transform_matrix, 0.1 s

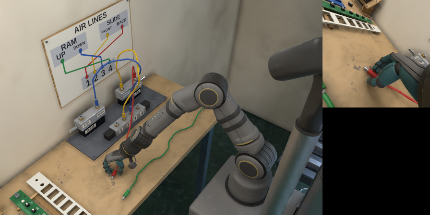R 497 211 863, -5 11 -99, 92 40 0, 28, tips 13 19 104, 18 60 105, 3 59 105. Base. Camera -116 695 1900, 46 -57 -68, -78 -62 0
matrix: -0.400 0.915 -0.049 0.497 0.909 0.403 0.111 0.211 0.121 0.000 -0.993 0.863; gripper: 0.028; thumb: 0.013 0.019 0.104; index: 0.018 0.060 0.105; middle: 0.003 0.059 0.105
base: 0.000 0.000 0.000

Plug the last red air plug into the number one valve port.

matrix: -0.400 0.915 -0.050 0.497 0.909 0.403 0.111 0.212 0.121 -0.001 -0.993 0.862; thumb: 0.013 0.019 0.105; middle: 0.003 0.060 0.105
